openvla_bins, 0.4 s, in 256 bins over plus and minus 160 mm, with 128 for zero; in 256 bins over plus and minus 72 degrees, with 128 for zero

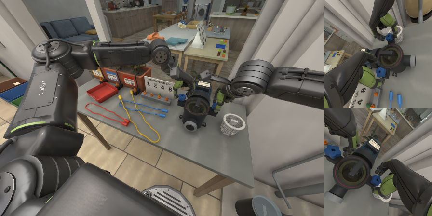R 237 -12 469, 0 69 73, 38 -67 64, 41, tips 15 19 124, 24 75 125, 6 75 125, -10 40 66, -22 39 59. L 97 -60 509, 0 69 72, -97 19 -18, 41, tips 15 -19 124, 24 -75 125, 6 -75 125, -10 -40 66, -21 -39 60. Base. Head 24 46. Camera 482, 0 -69 -72

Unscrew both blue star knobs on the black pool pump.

128 127 129 128 178 181 110 128 128 128 128 128 128 128 128 128 128 128 128 128 128 128 127 128 128 128 178 181 108 128 128 128 128 128 128 128 128 128 128 128 128 128 128 128 128 128 128 128 128
